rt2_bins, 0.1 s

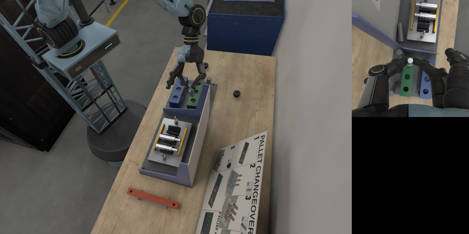R 685 179 184, 22 -43 -87, -91 -42 -2, 8, tips 0 -18 175, 30 94 176, 0 14 177, -30 95 176. Camera 1067 -304 849, -41 38 -83, 79 61 -11

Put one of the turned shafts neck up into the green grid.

0 128 130 121 126 127 130 255 128 128 128 128 128 128 128 128 128 128 128 128
